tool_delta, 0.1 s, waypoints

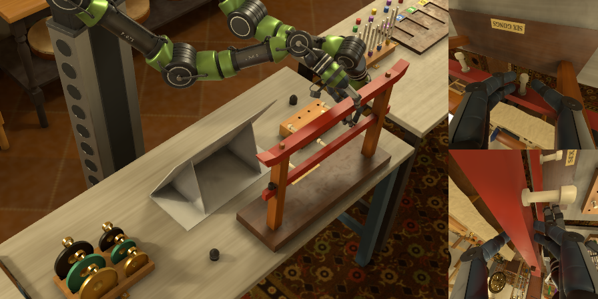R 375 1220 1352, 54 84 -1, -51 34 79, 31, tips 0 -25 145, 12 23 147, -12 23 146. L 412 1363 1429, -7 91 -41, 69 34 64, 24, tips 0 21 145, 12 -20 146, -12 -20 147. Base. Camera 1587, 1 72 69, 100 -1 0

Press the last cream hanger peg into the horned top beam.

R501500500500500500486t500520493i500485496m500486495 L501500477500501500501t500501500i500499500m500500500 B500500500
